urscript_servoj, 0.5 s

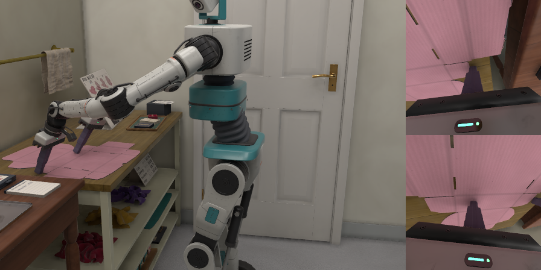R joints 57 0 -71 51 40 -55 58, 639 49 19, 45 23 -86, 2 96 27, 0. L joints 55 37 -66 66 52 -58 28, 648 302 16, 42 0 -91, 3 100 1, 0. Torso joints 389. Base. Camera -331 1634 577, 25 -93 -26, -97 -26 1
servoj([0.9946, -0.0062, -1.2356, 0.8894, 0.7004, -0.9518, 1.0118]) # right
rq_move(255) # right
servoj([0.9540, 0.6388, -1.1476, 1.1461, 0.9021, -1.0096, 0.4885]) # left
rq_move(255) # left
set_torso([0.389])
set_base([0.000, 0.000, 0.0000])

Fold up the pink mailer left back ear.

servoj([0.9850, -0.0226, -1.2390, 0.8424, 0.7204, -0.9436, 0.9874]) # right
servoj([0.9514, 0.6806, -1.0851, 1.1168, 1.1522, -0.9607, 0.3503]) # left
set_base([0.000, 0.000, -0.0003])
